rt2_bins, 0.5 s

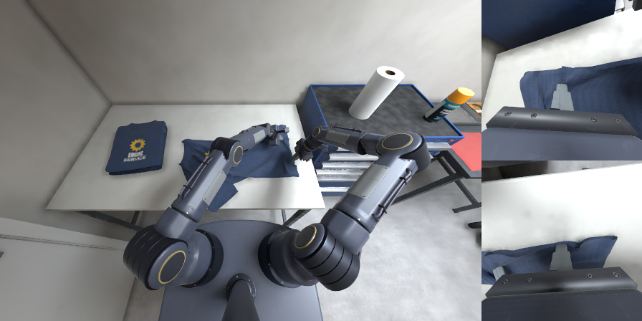R 531 -293 837, 0 34 -94, -100 0 0, 0. L 679 -242 841, 39 -58 -72, -88 0 -48, 0. Base. Head 0 57. Camera 42 -2 1588, 54 0 -84, 0 -100 0

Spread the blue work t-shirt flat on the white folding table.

0 128 128 133 128 128 128 255 127 128 140 128 130 128 255 128 128 128 128 128
